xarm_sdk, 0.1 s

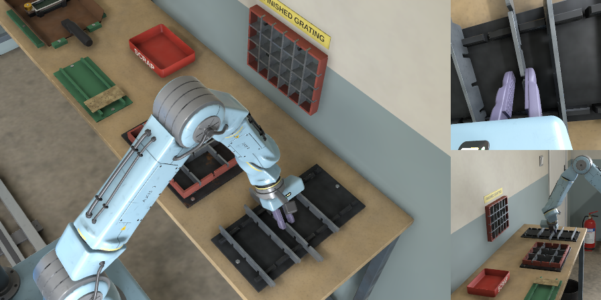R 529 -108 24, 0 -55 -84, -100 1 0, 16. Base. Camera -5 -535 1145, 40 48 -78, 77 -64 0
arm.set_servo_cartesian([528.6, -108.2, 24.5, -180.0, -33.1, -90.4])
arm.set_gripper_position(189)
base.move(0.0, 0.0, 0.0)

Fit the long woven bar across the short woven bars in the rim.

arm.set_servo_cartesian([528.6, -108.2, 25.4, -179.9, -33.1, -90.5])
arm.set_gripper_position(0)
base.move(0.0, 0.2, 0.0)
